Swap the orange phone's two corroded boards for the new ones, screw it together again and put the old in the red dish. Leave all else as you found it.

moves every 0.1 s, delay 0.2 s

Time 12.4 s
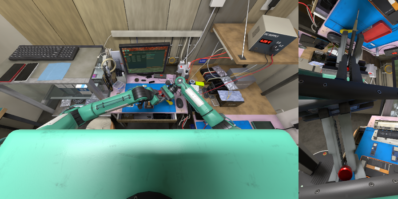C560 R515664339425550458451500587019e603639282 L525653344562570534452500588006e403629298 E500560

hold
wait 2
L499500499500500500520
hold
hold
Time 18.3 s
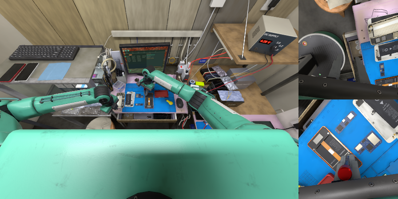C560 R496681367492597476410503543006e570617320 L445663322501600500542500591026e360592287 E500560

R500505498500471501500
R500505498501485501500
hold
hold
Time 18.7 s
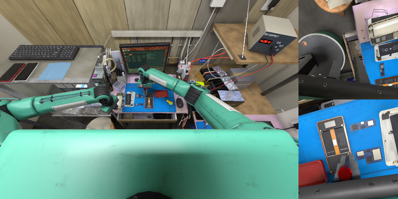C560 R496680367502596473400503502006e565614323 L445663322501600500542500591026e360592287 E500560

R501505499500500501500
hold
R501505498501493501500
R502505497501483501500
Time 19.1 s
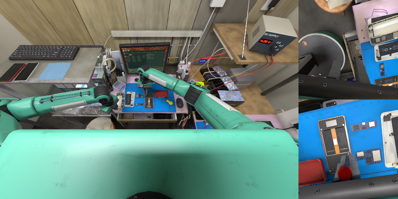C560 R496680368502596473400502501006e565614323 L445663322501600500542500591026e360592287 E500560

R501505497500469501500
R501505497500457501500
R500505497500450501500
R501505497500448501500
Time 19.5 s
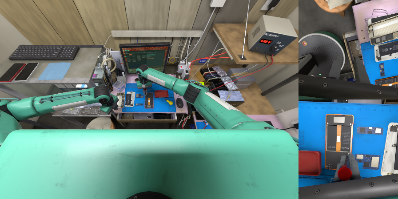C560 R496680367511596476408501461006e562610325 L445663322501600500542500591026e360592287 E500560

R501505497499449501500
R501505497499449502500e499495503
R501505497499456502500e502498501
R501505497499466501500
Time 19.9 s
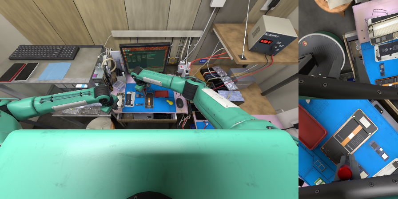C560 R495680367524596488459499409006e561606327 L445663322501600500542500591026e360592287 E500560

R501505497499479501500
hold
R502505498500498501500
hold
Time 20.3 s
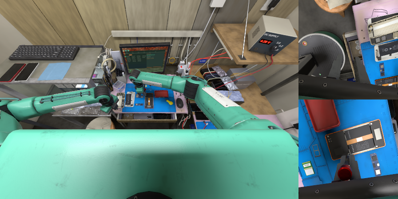C560 R495681367526596496491498400006e562605328 L445663322501600500542500591026e360592287 E500560

hold
R502505498499493500500
R502505498499484501500
R502505498500472501500
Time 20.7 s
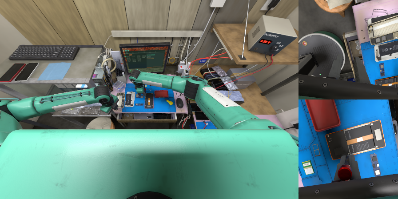C560 R495681367526596497495498400006e562605328 L445663322501600500542500591026e360592287 E500560

R502505497500461502500
R502505497499455501500
R502505497499452501500
R502505498499452501500
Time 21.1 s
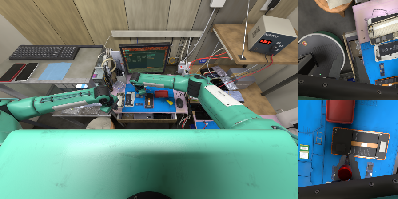C560 R495681366523597510544498410006e567601330 L445663322501600500542500591026e360592287 E500560

R503505498499452501500
R502505498498459501500
R502505498499468501500
R502505498499481500500
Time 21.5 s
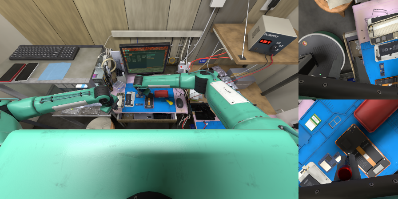C560 R496681366512597520590498457006e574596332 L445663322501600500542500591026e360592287 E500560

hold
R501505498499498500500
hold
hold
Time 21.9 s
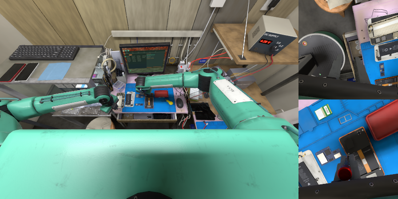C560 R496681366508597522596498472006e576594333 L445663322501600500542500591026e360592287 E500560

R502505498499491501500e504504498
R502505498499481501500e508501499
R502505498499469501500e511495501
R502505498499460500500e513492501
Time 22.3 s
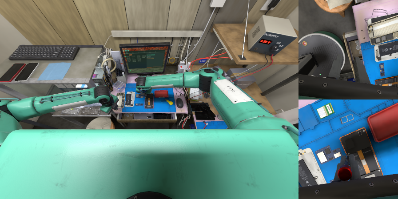C560 R496681366505597522599499485006e578594333 L445663322501600500542500591026e360592287 E500560

R502505499499455501500
R502504499499456501500
R502504499499464501500
R502505499500474500500
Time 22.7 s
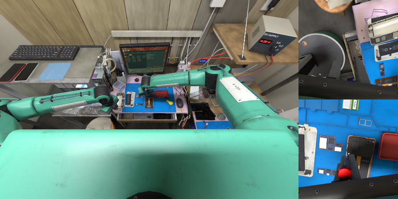C560 R496681366490598520590500544006e584589334 L445663322501600500542500591026e360592287 E500560

R502504498500485500500
hold
hold
hold
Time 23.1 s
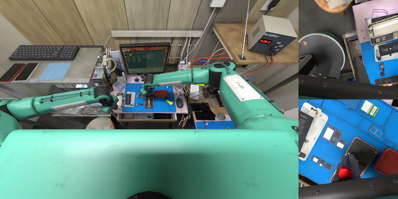C560 R497681366485598517576500565006e586587334 L445663322501600500542500591026e360592287 E500560

R500501499
R499499499500502499500
R499498499500512499500
R499498499500524500500
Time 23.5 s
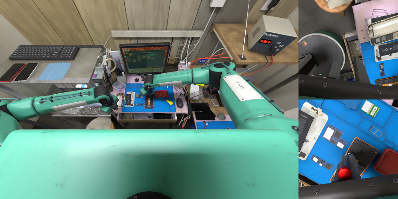C560 R496681366486598517577500564006e585587334 L445663322501600500542500591026e360592287 E500560

R500498498500539500500
R500499498500551499500
R499499499501557498500
R500499500501557498500
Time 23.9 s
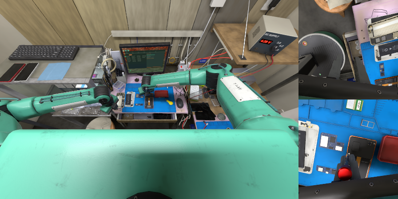C560 R496680366497598521599499516006e581591333 L445663322501600500542500591026e359592287 E500560

R500499500501558499500
R500499500501558499500
R500499500501558499500
R500499500501558499500
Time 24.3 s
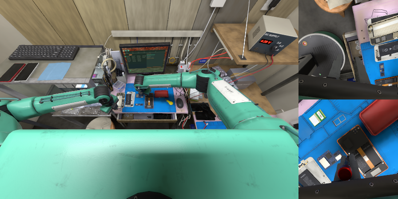C560 R495680366517597516578497437006e571597332 L445663322501600500542500591026e360592287 E500560

R501500499501557499500
R501499500501557499500e483515492
R502499500501557499500
R501499500501556499500
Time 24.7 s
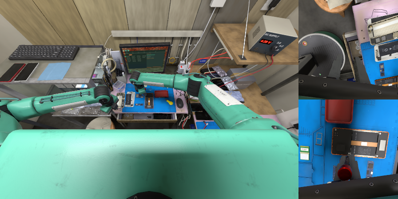C560 R495680367525597499504498400006e563603329 L445663322501600500542500591026e360592287 E500560

R502499500501558499500
R502499500501557499500
R502500499501557499500
R501499499501557499500
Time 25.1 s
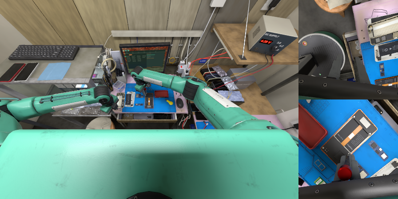C560 R496680367518596481428500430006e562608326 L445663322501600500542500591026e360592287 E500560

R502499499501557499500e511516491
R502499500501557499500
R502500498500557499500
R502499498500558499500
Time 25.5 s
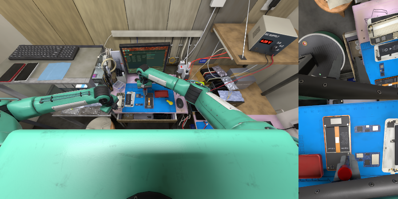C560 R496680367500597475400502506006e568614322 L445663322501600500542500591026e360592287 E500560

R502499499500558499500e518522481
R501499499501556499500
R501500498500550499500
R501501498500543499500
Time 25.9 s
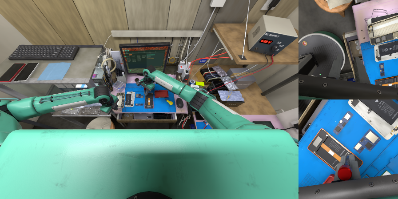C560 R496680367483597483438502579006e576623314 L445663322501600500542500591026e360592287 E500560

R501502498500531500500
R501502498500521500500
R502501499500510500500
R502501499500503499500
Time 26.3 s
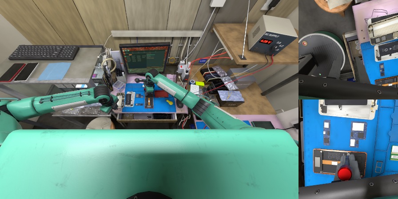C560 R496680366477597494482502598006e579628309 L445663322501600500542500591026e360592287 E500560

hold
hold
hold
R501500499
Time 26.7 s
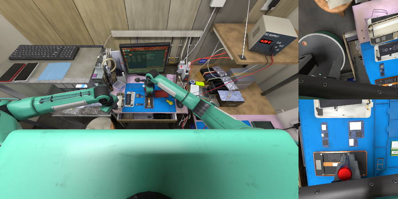C560 R496680366478597494486502599006e579628308 L445663322501600500542500591026e360592287 E500560

R501498499
R501500499
R501501499
R501501499
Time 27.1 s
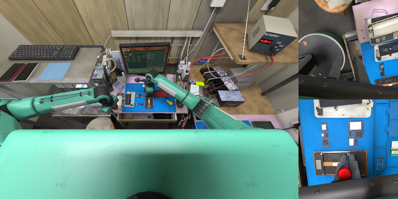C560 R496680366478597494485502599006e579628308 L445663322501600500542500591026e360592287 E500560

hold
hold
R502503499500489500500
R503505498500477500500
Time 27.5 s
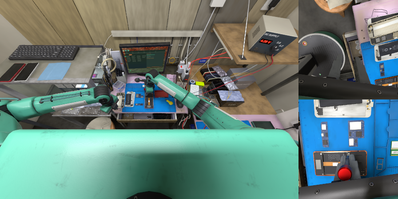C560 R496680366478597494485502599006e579628309 L445663322501600500542500591026e360592287 E500560

R502506499500463500500
R502506499499453500500
R502505499499446500500
R502505499500446500500e479483517
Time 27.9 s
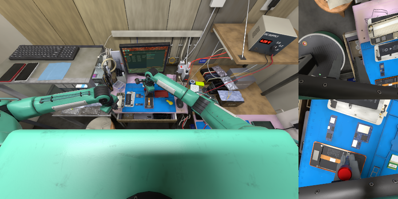C560 R496681367482597484440502580006e576623315 L445663322501600500542500591026e360592288 E500560

R502505498500445500500
R502505498500445500500
R501506498500445501500
R501506498500447501500
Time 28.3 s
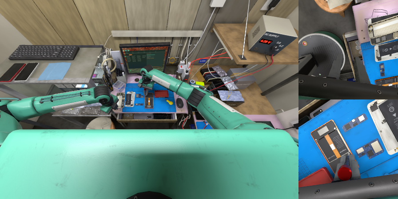C560 R496680367498597475401502514006e568615322 L445663322501600500542500591026e360592287 E500560

R502505498500456501500
R502505498500468500500
R502506498500482500500
hold
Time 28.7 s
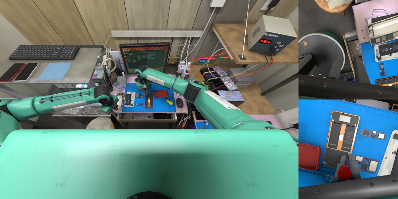C560 R496680367513597477412501453006e563609326 L445663322501600500542500591026e360592287 E500560

hold
hold
R502505498500489500500
R502505498500476501500
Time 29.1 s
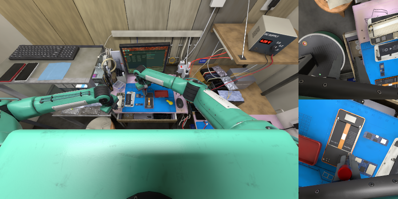C560 R496680367514597478415501448006e562609326 L445663322501600500542500591026e360592288 E500560

R502505497500461501500
R502505497499450501500e497495503
R502505497499445501500e501495503
R502505497499443501500e506493504
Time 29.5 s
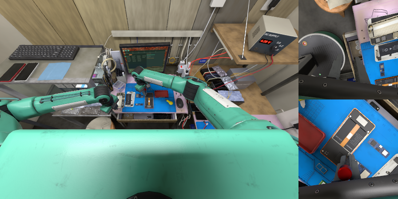C560 R496680367522597487451500413006e562606328 L445663322501600500542500591026e360592287 E500560

R503505497499443501500e510492505
R503505498499443501500
R503505498498442501500
R503505498498442501500
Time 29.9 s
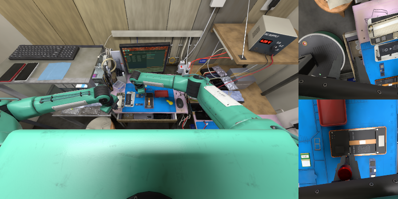C560 R496680367524597507531499405006e566602330 L445663322501600500542500591026e360592287 E500560

R503505498499443501500
R503505498499443501500
R503505498499444500500
R503505498499443500500
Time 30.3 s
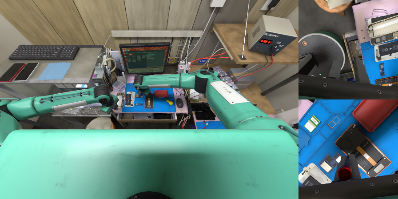C560 R496680366511597521591499459006e575595333 L445663322501600500542500591026e360592287 E500560

R503505498499443500500
R504505498498445500500
R503505499499455500500
R503505499499467500500
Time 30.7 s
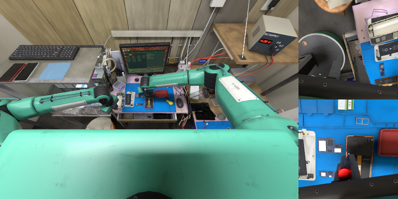C560 R496680366492598521592500538006e583588334 L445663322501600500542500591026e360592287 E500560

R503505498499481500500
hold
hold
hold
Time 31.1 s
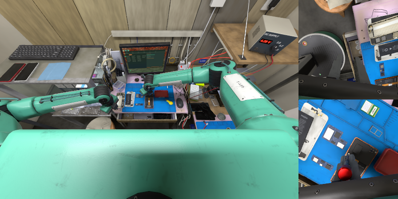C560 R496680366485597517576501565006e586586334 L445663322501600500542500591026e360592287 E500560

R501502499
R501499499499502499500
R500498499500512499500
R500498499500525499500
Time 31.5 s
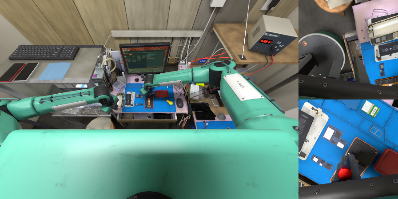C560 R496680366486598516577501564006e585586334 L445663322501600500542500591026e360592287 E500560

R500498499500539499500
R500499499500551499500e485517496
R500499499501556499500
R500499499501558498500
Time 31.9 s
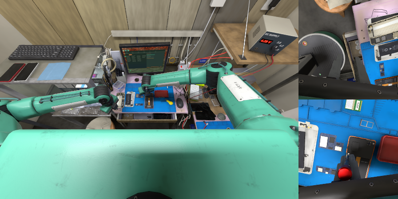C560 R496680366497598521599499517006e581590334 L445663322501600500542500591026e360592287 E500560

R500499500501558499500
R500500500501557499500
R501499500501557499500
R500499499501558499500
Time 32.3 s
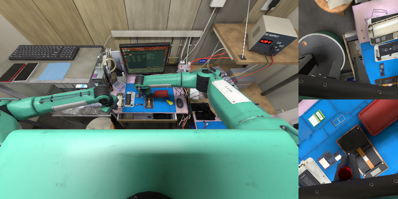C560 R496680366516597516578498437006e572597332 L445663322501600500542500591026e360592287 E500560

R500499500501558499500
R501499500501557499500
R501499500501557499500
R501499500501557499500e489514492
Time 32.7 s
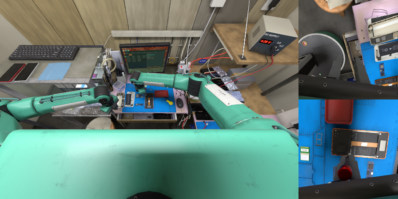C560 R496680367525597499504498400006e564602329 L445663322501600500542500591026e360592287 E500560

R502499500501557499500
R502500499501557499500
R502500499501556499500
R502499499501557499500
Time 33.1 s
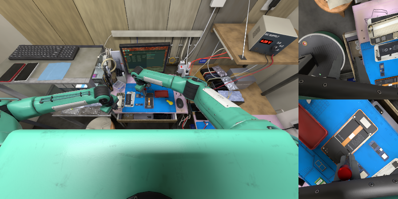C560 R496680367518596481428500430006e562607326 L445663322501600500542500591026e360592287 E500560

R502499499501557499500
R501499499500557499500
R502499499500557499500e517519486
R502499499501558499500
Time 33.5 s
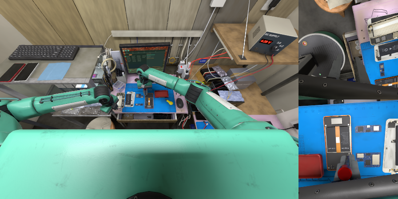C560 R496680367500597474400502507006e568613323 L445663322501600500542500591026e360592287 E500560

R502499498501558499500
R501499499501555499500
R501500499500550499500
R501501499500542500500
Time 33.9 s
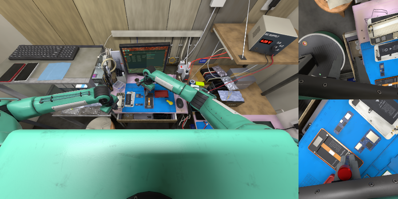C560 R496680366483597484439502579006e577622315 L445663322501600500542500591026e360592287 E500560

R501502498500531500500
R502502498500520500500
R501502498500510499500
hold
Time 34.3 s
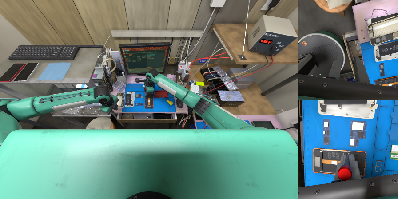C560 R496680366477597494482502598006e580627310 L445663322501600500542500591026e360592287 E500560

hold
hold
hold
hold
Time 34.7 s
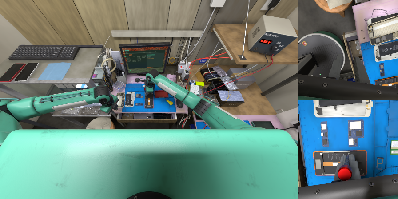C560 R496680366478597495486502599006e580627309 L445663322501600500542500591026e360592287 E500560

R501500499
R501499499
R501500499
R501501498
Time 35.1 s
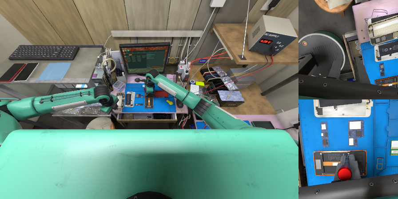C560 R496680366478597494485502599006e580627309 L445663322501600500542500591026e360592287 E500560

R501502498
hold
hold
hold
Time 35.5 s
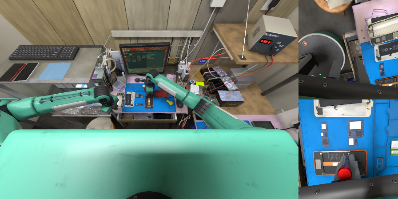C560 R496680366478597495485502599006e580627310 L445663322501600500542500591026e360592287 E500560

hold
hold
R501500499
R500498499
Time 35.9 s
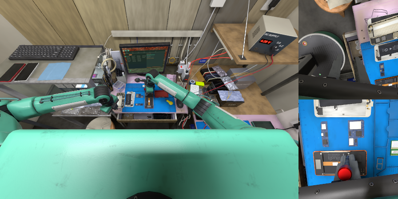C560 R496680366478597495485502599006e580627310 L445663322501600500542500591026e360592287 E500560

R500500499500500501500e497502498
R501501498500500501500e497503497
R501501498
hold
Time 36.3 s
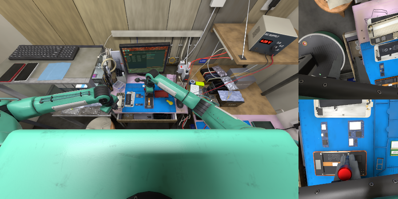C560 R496681366477597495485502599006e580628309 L445663322501600500542500591026e360592287 E500560

hold
R502503498500488500500
R502505498500474500500
R502505498499459500500
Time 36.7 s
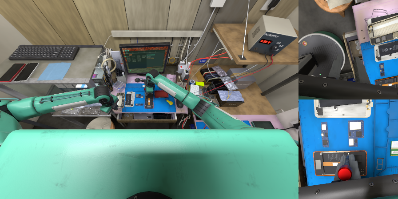C560 R496681366478597493479502598006e579627309 L445663322501600500542500591026e360592287 E500560

R502505499499447500500
R501505499499441500500
R501505498500440500500
R501505498500439500500
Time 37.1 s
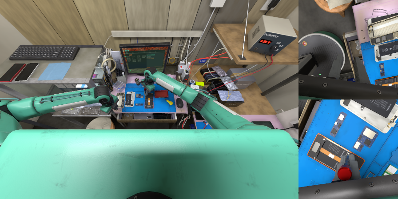C560 R496681367486597479421502561006e574619318 L445663322501600500542500591026e360592287 E500560

R502505498500439501500
R502505498500439501500e477487510
R502505497500440501500
R502505497500439501500
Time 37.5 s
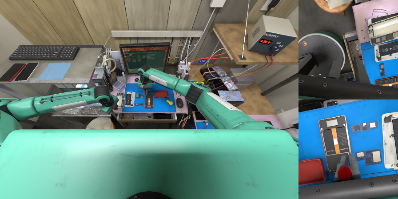C560 R496680367507597475403501478006e565611325 L445663322501600500542500591026e360592287 E500560

R502505498499439501500
R502505498499440501500
R502505497499439501500
R503505497500439501500
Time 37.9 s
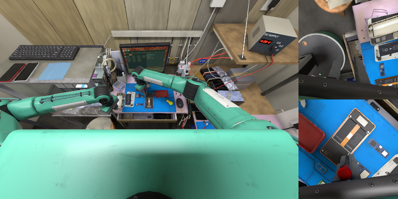C560 R496680367523597488455499411006e562605328 L445663322501600500542500591026e360592287 E500560

R503505498499440501500e512493504
R503505498499440501500
R503505498499439501500
R503505498499439501500
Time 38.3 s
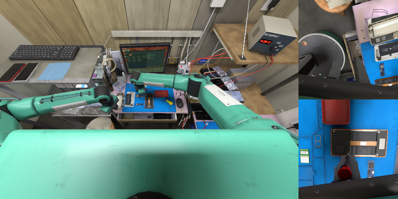C560 R496680367523597508540498408006e567601331 L445663322501600500542500591026e360592288 E500560

R503505498498439501500
R503505498499440501500
R503505498499439501500
R503505499499440501500
